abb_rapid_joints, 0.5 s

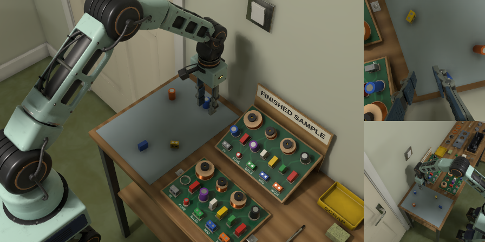R joints -4 50 -3 83 3 48 0, 606 18 102, -1 0 -100, 1 100 0, 40. Torso joints 391. Base. Camera -57 -614 1131, 42 48 -77, 74 -67 -1
MoveAbsJ [-3.7,49.6,-3.0,82.7,3.2,48.2,0.0], vmax, fine, tool0;
g_MoveTo 39.5;
Set_torso [391.3];
Set_base [0.0,0.0,0.0];

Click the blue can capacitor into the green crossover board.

MoveAbsJ [-7.9,60.8,-2.8,65.2,3.3,53.8,4.9], vmax, fine, tool0;
